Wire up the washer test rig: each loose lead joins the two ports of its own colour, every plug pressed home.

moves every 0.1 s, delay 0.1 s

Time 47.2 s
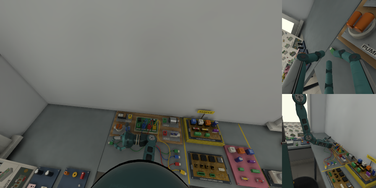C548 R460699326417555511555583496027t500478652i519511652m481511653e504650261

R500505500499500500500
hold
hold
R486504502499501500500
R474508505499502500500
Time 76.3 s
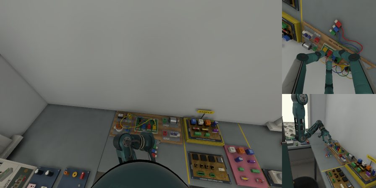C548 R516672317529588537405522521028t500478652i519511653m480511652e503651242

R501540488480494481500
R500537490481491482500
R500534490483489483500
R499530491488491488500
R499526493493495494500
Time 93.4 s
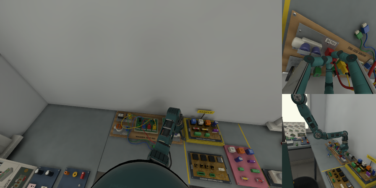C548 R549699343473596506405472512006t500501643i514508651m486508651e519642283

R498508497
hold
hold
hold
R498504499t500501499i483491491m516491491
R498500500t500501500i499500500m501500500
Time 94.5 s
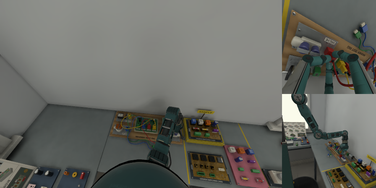C548 R548697343473596505405473513011t500497644i516509652m483510652e518642283

R498479500m498501499
R501473496499502500500t500493503i501501501m499501500
R503467490499506499500t500488506i501501501
R502464480501512496500t500487507m500500501
R498466471502517493500t500489506m500500501
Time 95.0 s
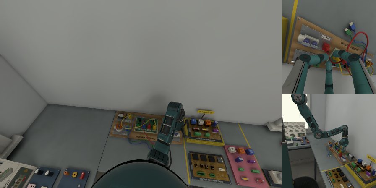C548 R548683340475597506405474519020t500488648i518510652m481511652e518642283

R494475463506517489500
R491485459509514485500t500496502i501501501
R486495453507512483500
R482502449503510483500t500498500
R475509451497505483500
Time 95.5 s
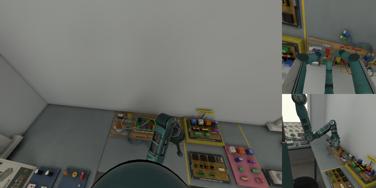C548 R544673319503598521410494542027t500479652i519511653m481511652e508650264

R469516458493498483500
R466522472490490483500
R466525485488484484500
R469527497487481484500
R473529505487482484500
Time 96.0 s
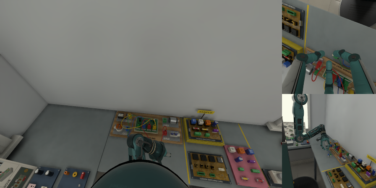C548 R528683303533594510408529527028t500478652i519511653m481511652e502651239

R477530513487485484500
R483529518488490486500
R490524519492494490500
R495519517496496495500
R498511510498498499500
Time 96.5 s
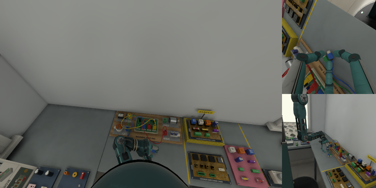C548 R520697310555584501416555501028t500478652i519511653m481511652e501652248

hold
hold
hold
R501508509
R503515516
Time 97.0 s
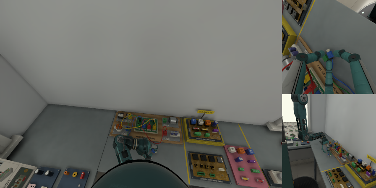C548 R519699312555584501416555499028t500478652i519511653m481511652e499652251

R503516513
R501514504
R500509498
R500505496
R500502492
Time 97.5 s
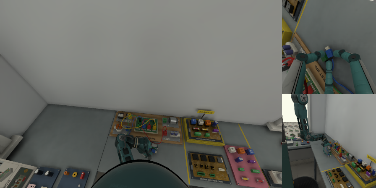C548 R520706315555584500416555499028t500478652i519511653m481511652e498651256

R500501488
R498500487
R498499487
R500494494
R501489502
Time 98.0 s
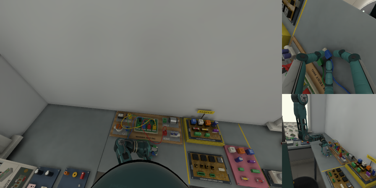C548 R520706309555584501416555499028t500478652i519511653m481511652e499652251

R501491504
hold
hold
hold
R503500499501504501500
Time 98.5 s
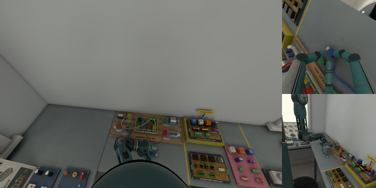C548 R520704311555584501416555499028t500478652i519511653m481511652e500652251

R506499499501508501500
R507499499500510501500
R507500499500509501500
R506505499500506501500
R504509499
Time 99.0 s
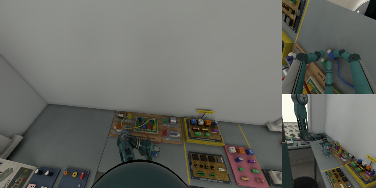C548 R523704310553585494416553511028t500478652i519511653m481511652e499651253

R502510499
R501507500
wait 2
R500501500
Ri501500500
Rt500502500i497499500m502499500
R500501500t500508500i496498500m504498500
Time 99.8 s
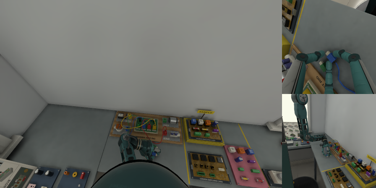C548 R524707310552585493416553512027t500478652i519511652m481511652e499651255

Rt500510500i496498500m504498500
R500501500t500504500i496498500m504498500
Ri499499500m501499500
Rt500501498i495497497m505497497
Rt500505497i491495495m509495495
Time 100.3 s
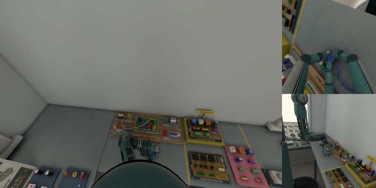C548 R524707310552585493416553512018t500485652i516509653m484509653e499651255

Rt500507497i489493494m511493494
hold
hold
hold
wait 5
R502498499499496497500t500499500i491495496m509495496
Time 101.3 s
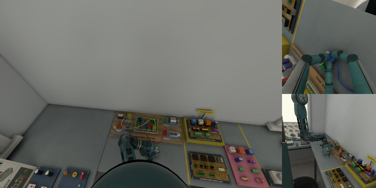C548 R524707310552585493416553512012t500491649i515508652m485509652e499651255

R504497497499492493500t500498501i493496497m507496497
R505497495500489491500t500497501i494497497m506497497
R507499494500487490500
R507500495501485489500t500498501i495497498m505497498
R507501495501485488500
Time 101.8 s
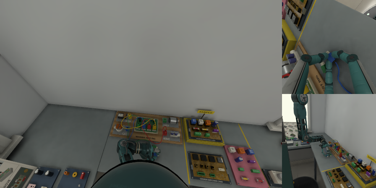C548 R526706308563578501422563499015t500489650i515509652m484509652e500652249

R506502495502487487500t500499501i496497498m504497498
R505503495502490487500
R502504497503494487500t500499500
R500503499503497489500
Ri496498498
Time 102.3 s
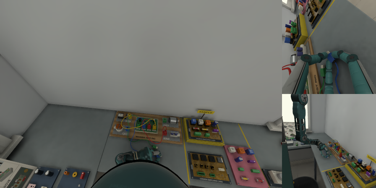C548 R529707306577561518441580487016t500487651i515509652m484509652e503652245

hold
R500500500500500500500
hold
hold
R501501500500500499500
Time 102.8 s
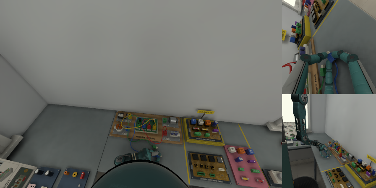C548 R529707306580556520445583487016t500487651i515509652m484509652e502652246

R501502500500500498500
R500501500
hold
hold
hold
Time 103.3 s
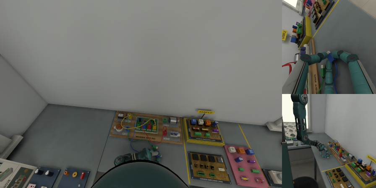C548 R529707306581555520447584487016t500487651i515509652m484509652e501652247

hold
hold
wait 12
R500501500t500502499i494496497m506496497
R500502500t500508496i486492492m514492492
R500502500t500515492i477487486m523487486
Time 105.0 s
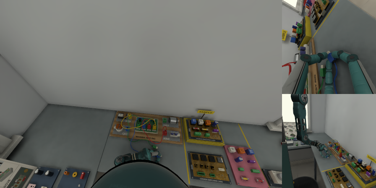C548 R529707306581555520447584487015t500488650i515509652m484509652e501652247

R500502500t500515491i475486483m525485483
Rt500509495
Rt500504498i475486483m525486483
hold
Ri474486482
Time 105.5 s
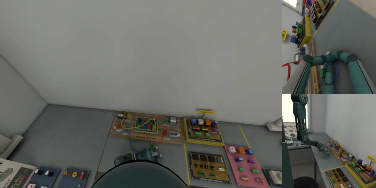C548 R529707306581555520447584487006t500498645i514508651m486508651e501652247

hold
Ri475486483m525487484
Ri475486483m525487484
Rt500503499i474486483m525487484
R500500500i474486482m525487483
R500492499i474487482m525487483
R499483499501501501500i474486482m526487483
R498475499505503505500i473487482m526487483
R498472499510505511500i473487482m526487483
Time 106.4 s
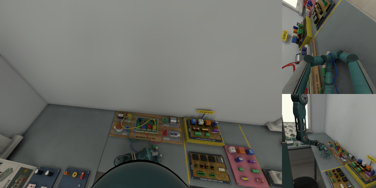C548 R529704306581555520446583488006t500499645i514508651m486508651e503652245

R496471500514507516500i473487482m527487483
R494470501516508519500i473487482m527487483
R492471502516508521500i473487481m527487482
R489471503515507522500i473487481m527488482
R484472505513504523500t500502499i473487481m527488482
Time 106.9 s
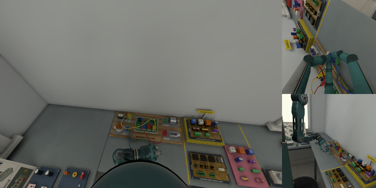C548 R526689306564572526424563514006t500499645i514508651m486508651e507651236

R479473506512500524500i473487481m527488482
R473475509510496525500i472488481m527488482
R468478512508494526500i472488481m527488482
R464482518506493527500i472488481m527488482
R461485523505492527500i472488481m528488482
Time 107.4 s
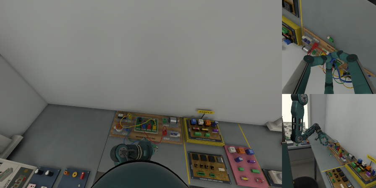C548 R512676311527586543404519522006t500498645i514508651m486508651e508650234

R459488530503491526500i472488481m528489482
R459491535500490525500t500501499i472488481m528489482
R461495539498489523500i472488481m528489482
R462498542496489522500i472488481m528489482
R466500546493489520500t500501500i472488481m528489482
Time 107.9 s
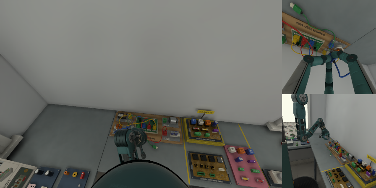C548 R490670328477586546404472505006t500498645i514508651m486508651e501652249

R470503548490489518500i472488481m528489482
R481511544486492515500i472489481m528489482
R492519536484495512500i472489481m528489482
R498527524487497510500i471489481m528489482
R501534512492499508500i471489481m528489482
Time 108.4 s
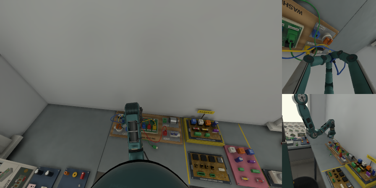C548 R476674350445581522417444500007t500498645i514508651m486508651e499646278

R502534504497500505500i471489481m528489482
R502529500i471489480m528490481
R502523499t500506496i474485483m526485483
R504517498500500499500
R508511496
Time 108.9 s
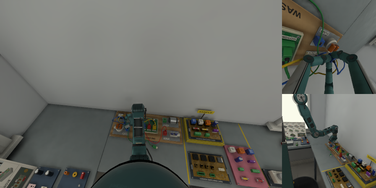C548 R476690354438577516422437503006t500498645i514508651m486508651e500645280

R509506495i474485482
R507502496
R505500498
R502500499
hold
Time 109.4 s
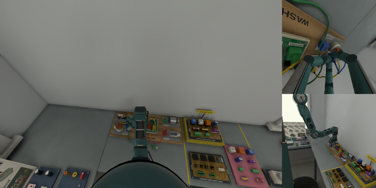C548 R480693352439577516422438503006t500499644i514508652m486508652e501646278

hold
hold
R501501500500500501500t500508495i470483477m530483478
R501503500500500504500t500509495i469482476m531482477
R501505500500500505500
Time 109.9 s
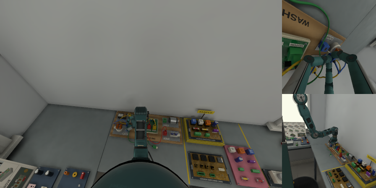C548 R480693352438577516423437503005t500500644i514508652m486508652e501646278

R501506500
R500506500500500501500t500509494i468482475m531482476
R500506500
R500506500
R500505500
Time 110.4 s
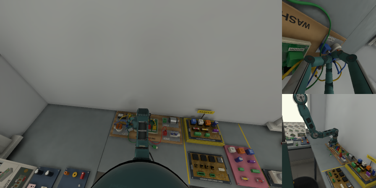C548 R480696352435574515425434503006t500501644i514508652m486508652e502646277

R500504500
R499505499
R499507499
R498509499
R498510498
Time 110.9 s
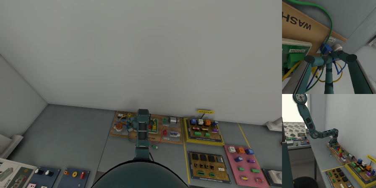C548 R480697352434574516426433503006t500501644i514508652m486508652e502646278

R497512498
R496514498
R496515498
R499501502500500500500
R497500501499500499500
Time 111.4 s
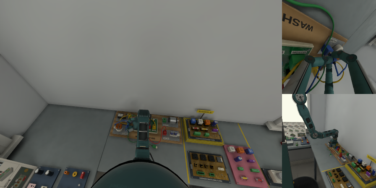C548 R480698353434573517426432502007t500503643i514508652m486508651e502646278

Ri468482476
hold
Rt500506496
hold
hold
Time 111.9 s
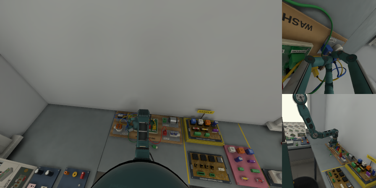C548 R481698352434574516426433503007t500502643i514508652m486508651e502646278

hold
hold
R497503500496500500500t500510493i464479470m535480471
R497504500493500500500t500514490i460477463m540477464
Rt500515489i459476461m540477462
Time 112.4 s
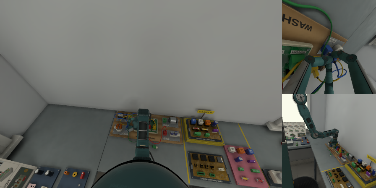C548 R481698352435574514426433505007t500502643i514508652m486508651e502646278

hold
Rm540477462
Rt500514488
hold
hold
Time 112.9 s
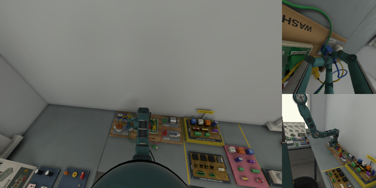C548 R481698352435575512425434507007t500503643i514508652m486508651e502645280

Rt500490510
Rt500491509
R497503499t500491509
Rt500489508
Rt500489506
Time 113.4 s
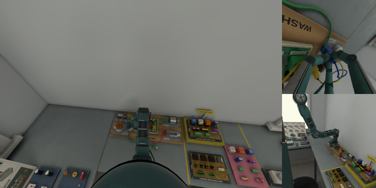C548 R481698352435575512426434507008t500495651i513508652m486508651e502645280

Rt500493503
Rt500505495
Rt500508491
Rt500510489
Rt500509490
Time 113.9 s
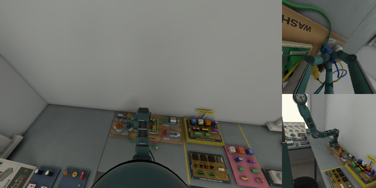C548 R481698352434575512426434507007t500497648i513508652m486508651e502645280

Rt500505496
Rt500500504
hold
R498504499t500492509
R497506499500499500500t500490509
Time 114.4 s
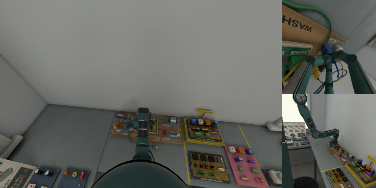C548 R481698352435575512426434507005t500500646i513508652m486508651e502645280

R496508498501499500500t500488509
R496509498501500500500t500489507
R496510497501500500500t500492504
R496511497t500493501
R495512497
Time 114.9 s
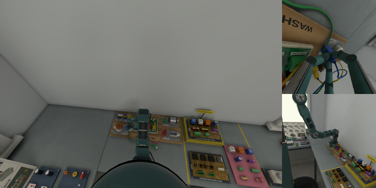C548 R480699353434574515426433504008t500495653i513508652m486508651e502646280

R495511497499500499500
Rt500502498
Rt500503498
Rt500490500
Rt500487498
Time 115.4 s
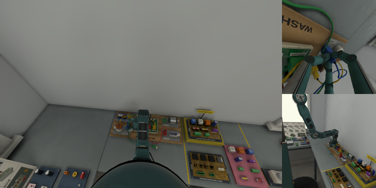C548 R480699352434574515426433504008t500495650i513508651m486508651e502646278

Rt500487497
Rt500486497
Rt500479503
Rt500490505
Rt500496506
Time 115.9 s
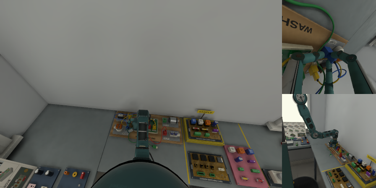C548 R480700352434574515426433504022t500474648i513508651m486508651e502646278

hold
hold
hold
hold
hold
R496504499t500504501i492496495m506496497
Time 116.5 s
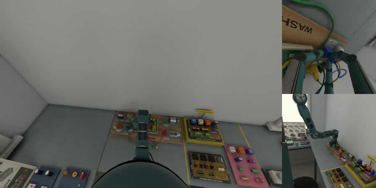C548 R480700352434574515426433504022t500474652i513508651m486508651e502646278

R495502500t500504500i509505501m492505502
R495501501i510506501m491505502
R495498501t500501500i510506502m492505502
R497493500i504502501m497502501
R498488499i498499500m502499500
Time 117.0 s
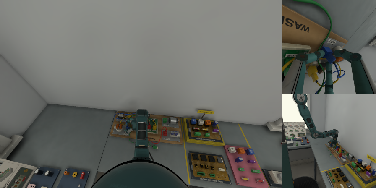C548 R479699351435574514425434505034t500476653i523513653m478513653e502646278

R499483499
R499479500t500503499
R500471501
R501462500500500498500
R502455499504500494500
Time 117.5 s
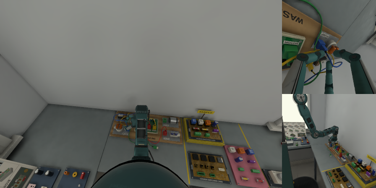C548 R479687351435575514425434505029t500478652i520511652m480511653e502646279

R502451496510501489500
R503453491517503487500
R505459483521504487500
R511476466518506486500
R518493451512507484500
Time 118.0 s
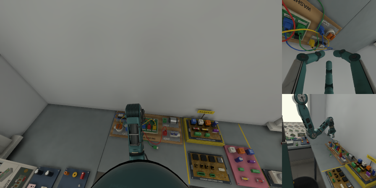C548 R482664347453580538413452494029t500478652i520511652m480511653e499648273

R522507445505507481500
R523515446500506479500
R525523451496505476500
R527529458493503474500
R527532468490502473500
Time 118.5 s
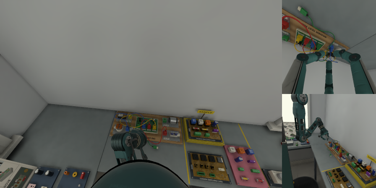C548 R494670319491589544401489503029t500478652i520511652m480511653e502652244

R526534477489501472500
R524535485488501472500
R523535491487501473500
R522534498487500474500
R521533503487498474500
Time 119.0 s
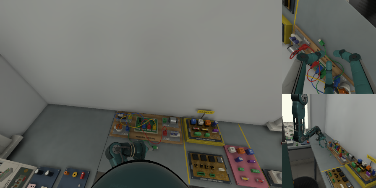C548 R509688309538589524408539501029t500478652i520511652m480511653e506651239

R520530510487498476500
R517526517488500480500
R514517527492508487500
R511508532497514493500
R506502523500511498500
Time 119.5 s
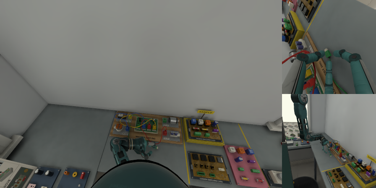C548 R519701318568573504427568495029t500478652i520511652m480511653e497651255

hold
R500500499500501500500
R500500497500500500500
R500500499
hold
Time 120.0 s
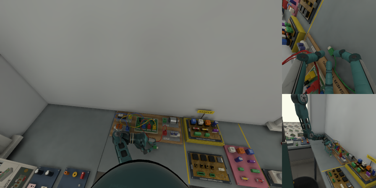C548 R520701321569573499427569500029t500478652i520511652m480511653e493649265

hold
hold
hold
R501500500
R501500500
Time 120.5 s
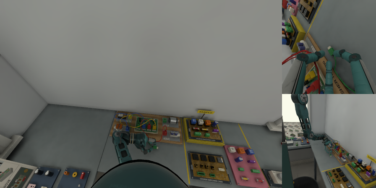C548 R520701321569573500427569500029t500478652i520511652m480511653e493649265

hold
hold
R500499500
Re501505498
Re501511497
